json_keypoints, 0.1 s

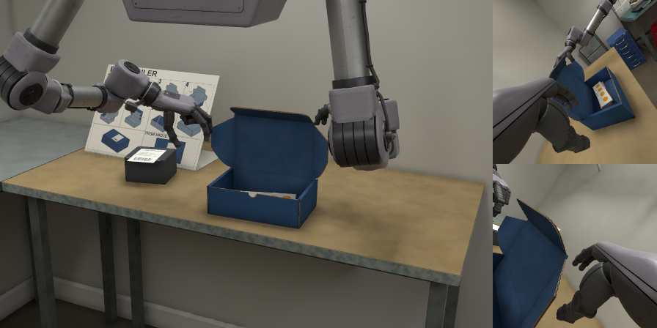R 424 -133 988, 41 42 -81, 62 53 58, 80, tips 15 -1 124, 25 94 125, 5 94 125, -11 40 66, -27 38 59. L 308 189 973, 25 -23 -94, -29 91 -30, 62, tips 15 -8 125, 24 -85 125, 5 -86 125, -11 -40 66, -27 -38 59. Base. Camera -1052 -482 1415, 88 34 -32, 36 -93 1
{"right": {"points": [374.9, -183.4, 1085.8, 393.2, -160.0, 959.2, 454.8, -106.9, 1017.5], "thumb": [15.3, -1.0, 124.1], "index": [24.8, 94.0, 125.1], "middle": [5.0, 94.1, 124.9], "ring": [-11.3, 40.5, 65.9], "little": [-27.0, 37.5, 59.3]}, "left": {"points": [277.3, 216.5, 1085.9, 295.5, 226.6, 960.8, 319.7, 151.9, 985.3], "thumb": [14.5, -8.4, 124.7], "index": [24.0, -85.4, 125.5], "middle": [5.0, -85.9, 125.5], "ring": [-11.3, -40.3, 65.9], "little": [-27.1, -38.0, 59.3]}, "base": [0.0, 0.0, 0.000]}

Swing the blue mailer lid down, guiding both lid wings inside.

{"right": {"points": [375.0, -183.5, 1085.8, 393.3, -160.2, 959.2, 454.9, -107.1, 1017.4], "thumb": [15.0, -0.7, 123.7], "index": [24.8, 94.2, 125.0], "middle": [5.0, 94.3, 124.9], "ring": [-11.4, 40.4, 66.0], "little": [-27.2, 37.2, 58.6]}, "left": {"points": [308.8, 247.6, 1102.6, 323.8, 249.1, 973.7, 368.7, 171.9, 1015.8], "thumb": [14.5, -0.1, 124.6], "index": [25.0, -94.4, 125.5], "middle": [5.0, -93.0, 125.4], "ring": [-11.3, -40.2, 66.0], "little": [-27.4, -37.9, 59.4]}, "base": [0.0, -0.1, 0.000]}
